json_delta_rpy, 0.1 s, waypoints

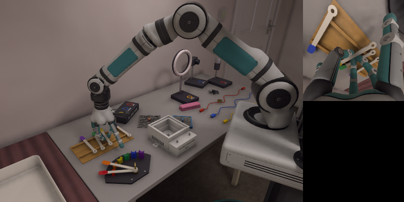R 654 163 35, 0 0 -100, 51 86 0, 7, tips 0 -12 146, 100 -32 140, 7 10 146, -6 10 146, -98 -32 141. Base. Camera 119 756 611, 41 -79 -46, -89 -46 0

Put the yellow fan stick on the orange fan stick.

{"arm": {"position": {"x": -49.0, "y": 27.5, "z": 43.6}, "rotation": {"roll": -0.1, "pitch": 0.0, "yaw": 7.9}, "grip": 0.00, "thumb": {"thumb_x": 0.0, "thumb_y": 14.2, "thumb_z": -8.5}, "index": {"index_x": -3.4, "index_y": 1.0, "index_z": 2.4}, "middle": {"middle_x": -6.8, "middle_y": -10.6, "middle_z": -7.3}, "ring": {"ring_x": 6.1, "ring_y": -10.9, "ring_z": -7.0}, "little": {"little_x": 4.9, "little_y": 1.2, "little_z": 2.4}}, "base": {"forward": -0.3, "left": 0.0, "turn_left": 0.0}}
